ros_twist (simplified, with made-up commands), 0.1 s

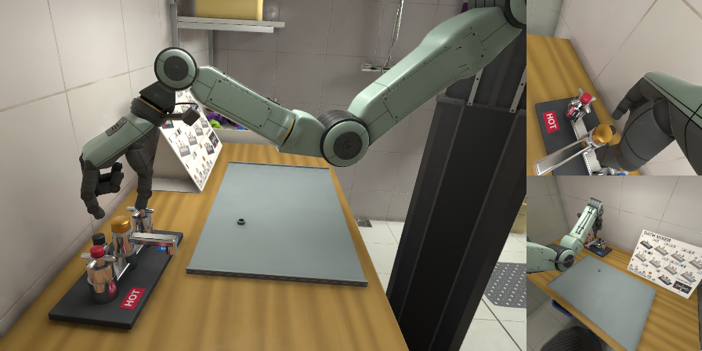R 694 -390 151, 0 0 -100, 97 -24 0, 32, tips 20 21 149, 19 92 150, 8 52 89, -13 48 80. Base. Camera 896 143 456, -67 -62 -41, -69 72 5

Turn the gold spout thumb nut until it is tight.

twist: {linear: {x: -0.198, y: 0.013, z: 0.081}, angular: {x: -0.02, y: -0.02, z: -0.40}}
gripper: {position: 0.038}
thumb: {thumb_x: 0.000, thumb_y: 0.000, thumb_z: 0.000}
index: {index_x: 0.000, index_y: 0.000, index_z: 0.000}
middle: {middle_x: 0.000, middle_y: 0.000, middle_z: 0.000}
ring: {ring_x: 0.000, ring_y: 0.000, ring_z: 0.000}
cmd_vel: {linear: {x: 0.000, y: 0.000}, angular: {z: 0.00}}
